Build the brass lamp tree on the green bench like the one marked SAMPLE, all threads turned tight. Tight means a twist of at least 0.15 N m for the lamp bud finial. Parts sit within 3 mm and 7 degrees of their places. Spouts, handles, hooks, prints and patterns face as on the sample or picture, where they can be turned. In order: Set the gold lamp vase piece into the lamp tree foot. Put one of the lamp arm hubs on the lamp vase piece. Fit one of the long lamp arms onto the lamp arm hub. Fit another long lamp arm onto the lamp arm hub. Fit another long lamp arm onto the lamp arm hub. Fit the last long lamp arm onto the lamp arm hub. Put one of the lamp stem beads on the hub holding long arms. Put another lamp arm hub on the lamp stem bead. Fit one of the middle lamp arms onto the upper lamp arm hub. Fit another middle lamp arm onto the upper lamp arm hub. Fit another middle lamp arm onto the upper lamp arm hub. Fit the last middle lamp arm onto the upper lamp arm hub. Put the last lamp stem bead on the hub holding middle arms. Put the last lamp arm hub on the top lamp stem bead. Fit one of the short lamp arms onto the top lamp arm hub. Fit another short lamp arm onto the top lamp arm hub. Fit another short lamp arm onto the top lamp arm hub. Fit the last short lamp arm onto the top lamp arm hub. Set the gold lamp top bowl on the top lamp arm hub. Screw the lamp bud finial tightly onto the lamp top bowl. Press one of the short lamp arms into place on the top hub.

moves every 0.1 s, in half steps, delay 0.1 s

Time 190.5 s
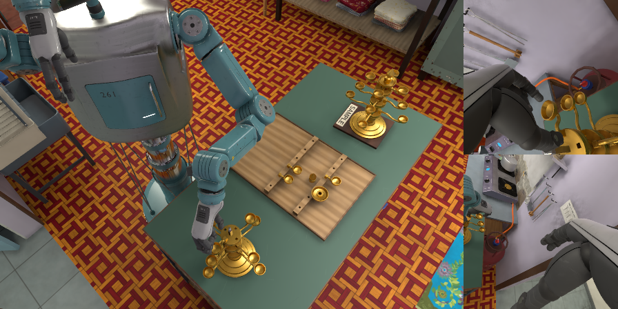C557 R406621380500600500515500401096t515488623i521606624m504606625e332587391 L476713326523597492539498592037t515489624i515418626m506456574e509693411

L542504610505476512500
L553508615507472514500
L560512613506470516500
L567516608506468518500
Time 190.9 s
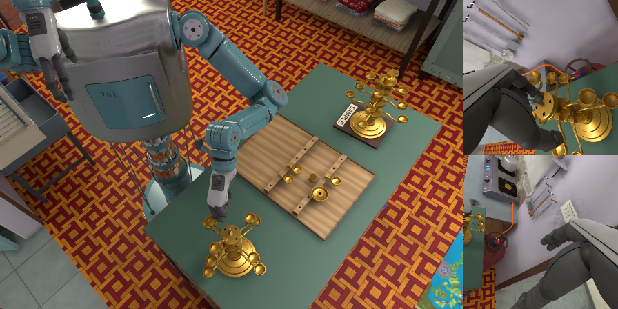C557 R406621380500600500515500401096t515488623i521606624m504606625e332587391 L485713349515599499523498597037t515489624i515418626m506456574e521694432

L574520606504466517500
L576522598504466517500
L573522585502470517500e511472625
L573526577502470515500e480506617
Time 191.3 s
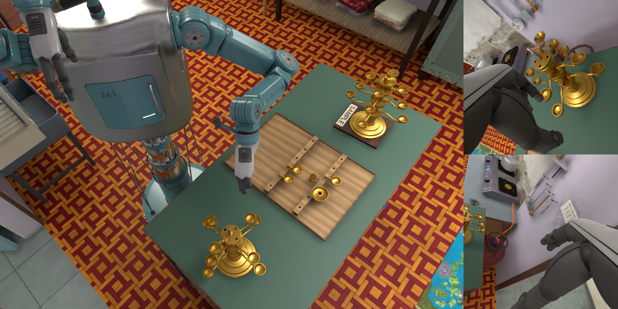C557 R406621380500600500515500401096t515488623i521606624m504606625e332587391 L500717370502600502499498600037t515489624i515418626m506456574e528687460

L583532579500468516500e454524612
L592540582500466516500
L599548580498466516500
L599556571498468514500
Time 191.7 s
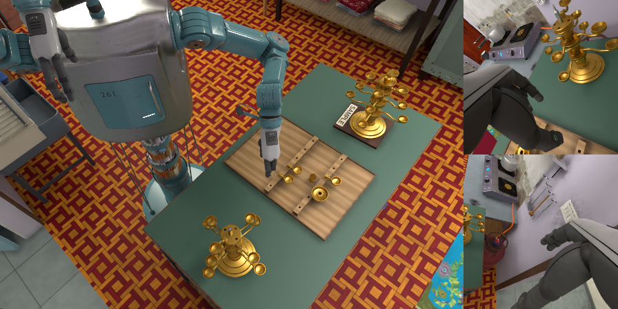C557 R406621380500600500515500401096t515488623i521606624m504606625e332587391 L517724386488599500477497597037t515489624i515418626m506456574e517692483

L596564560498470514500
L586572549497472512500
L572578539496476509500
L556578529496482507500
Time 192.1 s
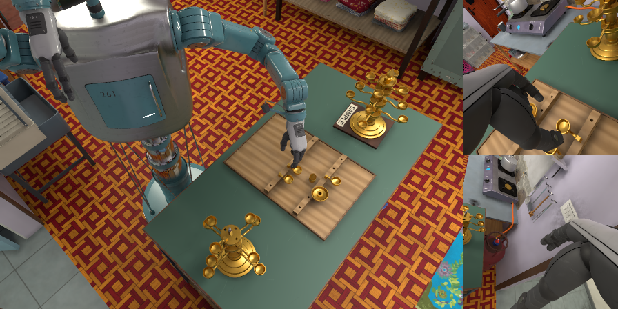C557 R406621380500600500515500401096t515488623i521606624m504606625e332587391 L536738398479598494457496590037t515489624i515418626m506456574e509696490

L537572516497486505500
L523564508499488504500
L511552505499492504500
L505538503
